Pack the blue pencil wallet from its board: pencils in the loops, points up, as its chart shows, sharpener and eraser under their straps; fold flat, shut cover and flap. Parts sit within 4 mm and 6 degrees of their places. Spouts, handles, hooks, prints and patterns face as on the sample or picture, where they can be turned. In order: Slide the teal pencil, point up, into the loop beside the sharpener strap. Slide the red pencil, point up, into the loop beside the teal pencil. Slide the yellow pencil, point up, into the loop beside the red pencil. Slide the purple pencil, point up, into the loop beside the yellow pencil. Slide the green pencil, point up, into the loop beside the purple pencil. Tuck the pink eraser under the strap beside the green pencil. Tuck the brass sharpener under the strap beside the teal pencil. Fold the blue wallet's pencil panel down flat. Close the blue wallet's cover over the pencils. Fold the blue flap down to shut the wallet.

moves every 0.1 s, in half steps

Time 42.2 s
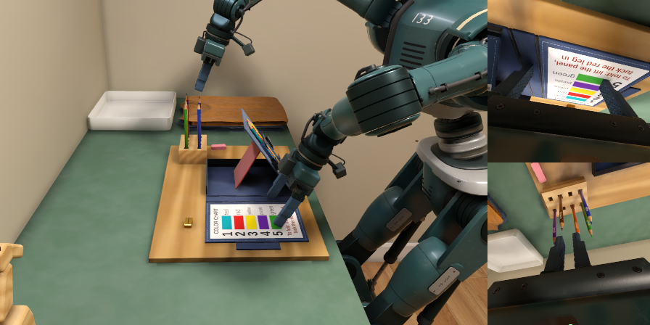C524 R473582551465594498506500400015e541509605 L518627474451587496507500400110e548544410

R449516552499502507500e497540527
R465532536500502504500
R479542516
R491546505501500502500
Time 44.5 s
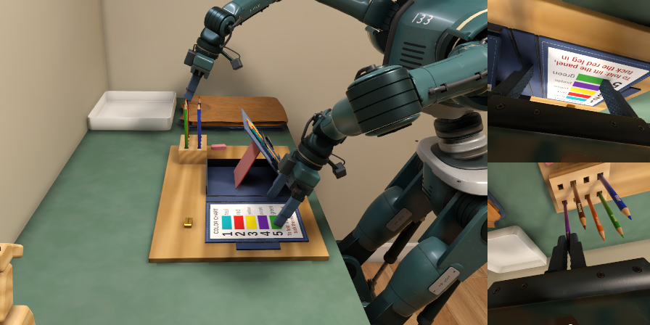C524 R464592560461592499506501400007e539517608 L518627474451587496507500400110e548544410

R528444500501500490500
R546444497500500484500e519466510
R566450490501500477500e520464507
R576458473502500471500
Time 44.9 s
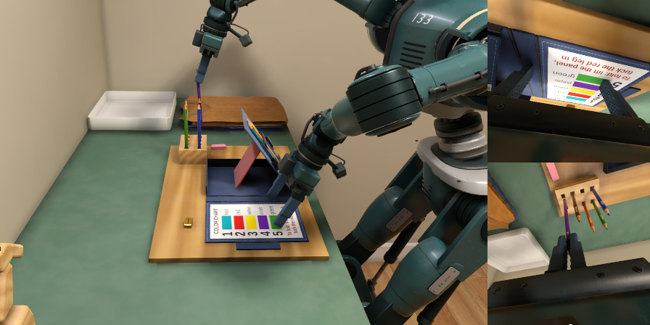C524 R474578559471596499506500400007e543511610 L518627474451587496507500400110e548544410

R576462452503500469500
R573464438503500469500
R571466430502500467500
R563468425503500469500
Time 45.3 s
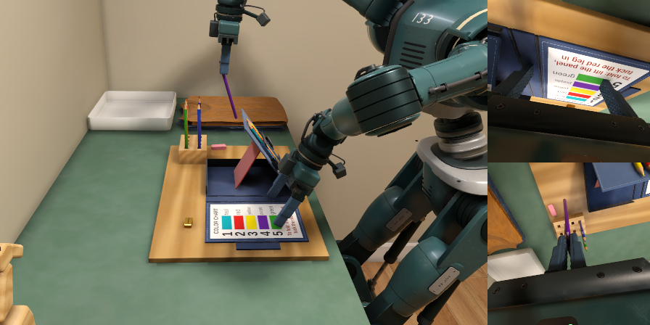C524 R491570547494600500505501400007e542506604 L518627474451587496507500400110e548544410

R550474421502500471500e479486434
R528486415501500477500e474494425
R505498412501500481500e469510417
R489510416500500484500e469522414
